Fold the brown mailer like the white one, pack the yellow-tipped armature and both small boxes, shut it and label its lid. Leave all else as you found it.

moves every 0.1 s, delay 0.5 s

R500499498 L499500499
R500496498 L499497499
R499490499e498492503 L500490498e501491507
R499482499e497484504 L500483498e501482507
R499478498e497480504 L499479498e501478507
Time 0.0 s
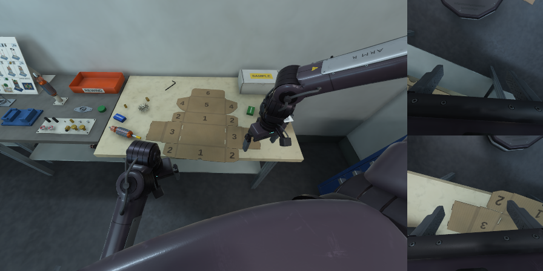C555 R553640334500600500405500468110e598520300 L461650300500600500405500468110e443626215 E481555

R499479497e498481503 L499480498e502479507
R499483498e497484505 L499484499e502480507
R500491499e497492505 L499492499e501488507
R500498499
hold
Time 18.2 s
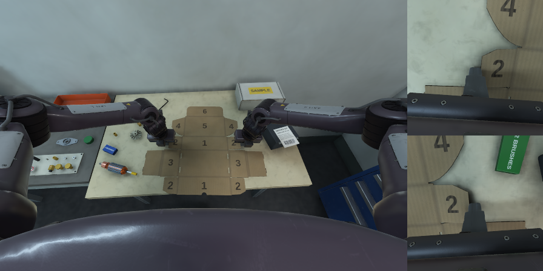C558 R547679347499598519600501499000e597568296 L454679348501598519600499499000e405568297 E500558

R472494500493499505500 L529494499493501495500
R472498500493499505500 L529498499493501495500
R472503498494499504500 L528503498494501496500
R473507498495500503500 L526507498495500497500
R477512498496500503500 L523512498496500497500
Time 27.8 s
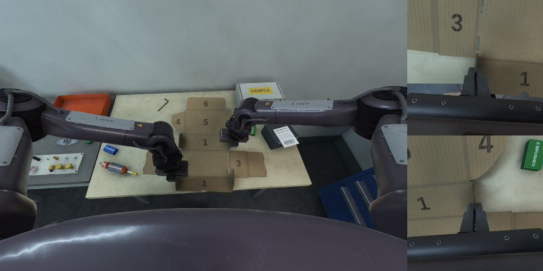C558 R530669345501594535600500498002e592565301 L472669305500600503600500498002e407565300 E500558

R502501494508499499500 L497504506491499501500e526497507
R503500496 L497503503
R502500498501500499500 L497501501500500501500
R500498500
R499496499499500500489 L499498500502498502540
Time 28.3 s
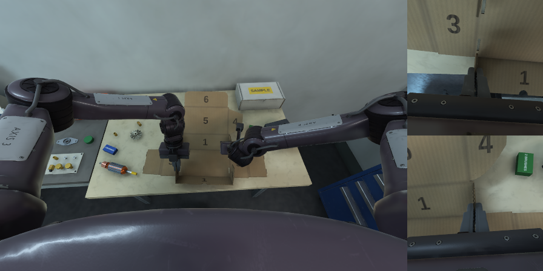C558 R530667341501578563600501498002e595565298 L472668311500591458600500498002e420564306 E500558

R498484495494500500500 L505485502509491504540
R498474493490500500483 L510472506516482507532
R500475499486500500500 L512469507518477508500
R500483508484500500492 L514474507516475508508e491480499
R501493517482500500500 L516484508513474507500e501486502
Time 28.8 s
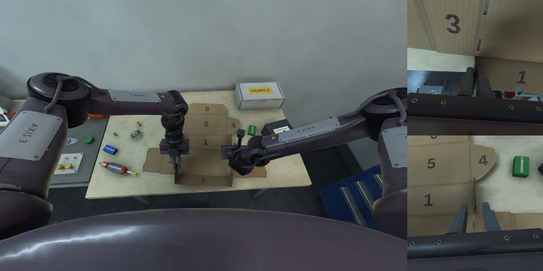C558 R531667339501573569600500498026e594564299 L471669312500586449600500499015e427563308 E500558

R500500523482500500500 L518493508511472506500e505497502
R500502524482500500500 L520498507509471504500e507506502
R499502523482500500500 L521500507508471503500e511508503
R500502522482500500500 L520502506507471503500e514508504
R500502521483500500500 L519504505507470503496
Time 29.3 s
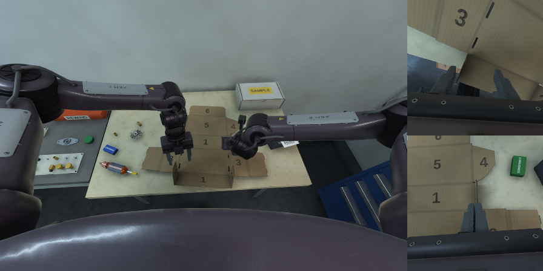C558 R531657340500585553600500499000e600565296 L477657316501596473594508532066e417555306 E500558

R500508519484500500500 L519510506507470503500
R500515514486500500500 L517518505506471503500
R500511507492500500500 L513529503504475502500
R500503502 L509537501502479501500
L507541500501481500500
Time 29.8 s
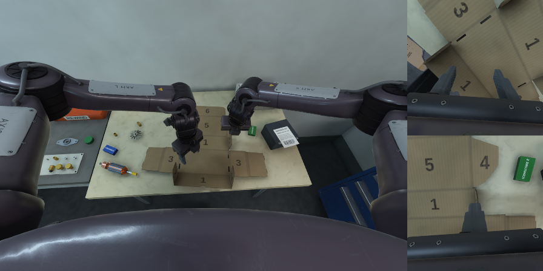C558 R531659353501598520600500499000e589562302 L487655320502600491563506577066e421557307 E500558

L506540500500483500500
L504532499500489500500e513518496
L501521500
L499510500
L499502499
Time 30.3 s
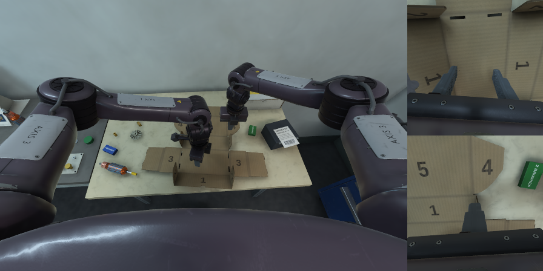C559 R531663359500600500600500499000e575564307 L496668322500600500518500598062e431567307 E500558

hold
hold
hold
hold
R501505495500502500500 L500501499
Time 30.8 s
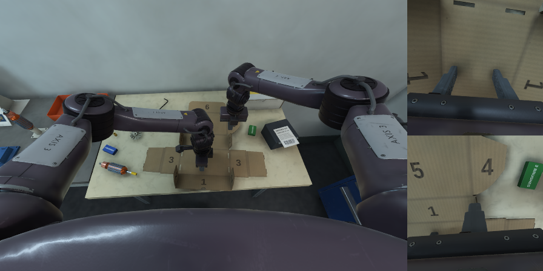C559 R531663359500600501600500499000e575564307 L498680323500600500501500600062e435575306 E500558

R502510491499503500500 L500503499
R501506487501502500500 L500505499
R500499484504501500500 L500506499
R500493479507500500500 L500507499
R500491474509500500500
R499493471511500500500
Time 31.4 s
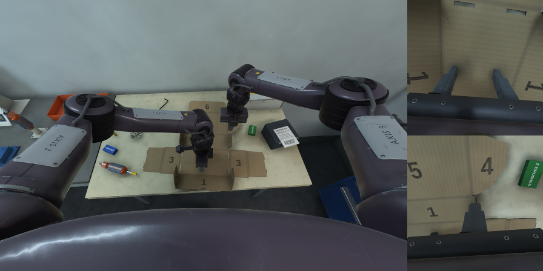C558 R531665358500600501600500497000e575565307 L498681323500600500501500600062e436575306 E500558

R499497470511500499500
R499502470510500499500
R499506470510500499500
R499510470510500500500
R500513473510500500500 L499503499500500500492
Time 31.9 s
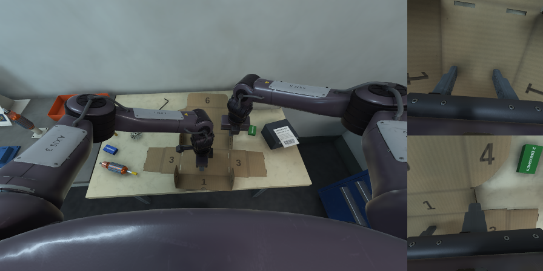C558 R531661350500599514600500495000e587565304 L498681323500600500501500600062e436576307 E500558

R500515479508500499500 L496483499500501500500
R500515486506500499500 L492459499500502500500
R500512494 L489444500
R500511499 L484447495500502499500e474470502
L473465484
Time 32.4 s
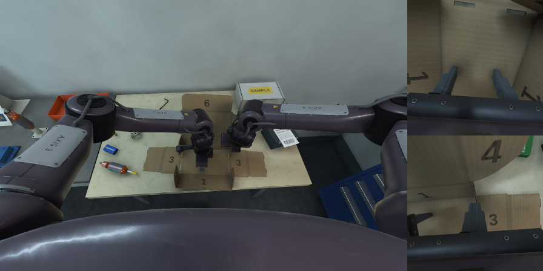C558 R530662335501594535600500495000e597566298 L498681324500600500501500600062e436576307 E500558

L463485472499501498500
L457498465499500497500
L458505465499500497500
L468513474
L480518487500500499500
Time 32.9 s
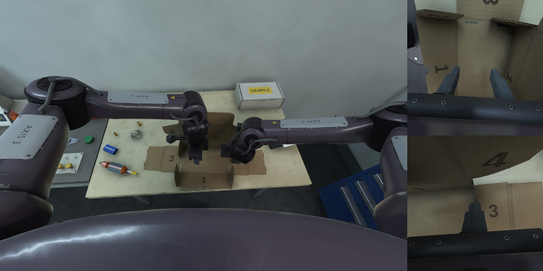C558 R530665330502590543600500495000e598570296 L492659322501600501504499600054e426565308 E500558

L492513502
L499504512
L502497518
L501495521e506493506
L501496523
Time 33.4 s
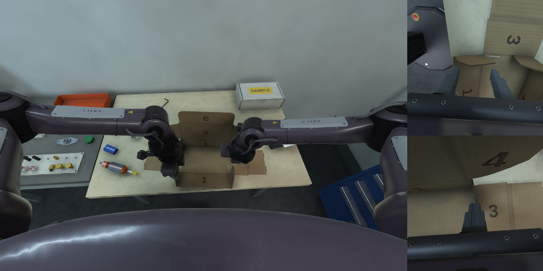C558 R531665331502590543600500495000e599570296 L472661306505600500505500600054e403564298 E500558

L502498525500500500500
L502502527
L501506527
L500511524
L499513518
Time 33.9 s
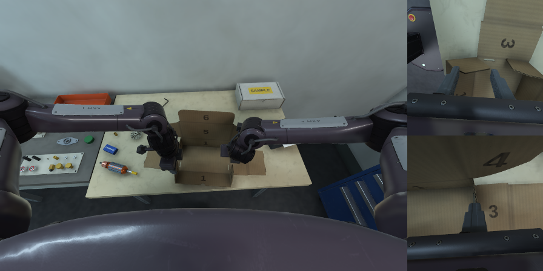C558 R530665331502590543600500495000e598570296 L471662314505600500505500600054e402564298 E500558

L498512508
L498511501
hold
hold
L498510500503501501497
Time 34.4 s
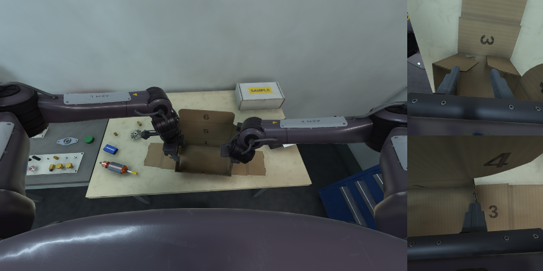C558 R530665331502590543600500495000e598570296 L472661328506600498504501600054e406563301 E500558

L498511503504502500494
L498511505505502500500
L497510506505502501494
L497509505505502501500
R503502499498500500510 L498508505504502500500
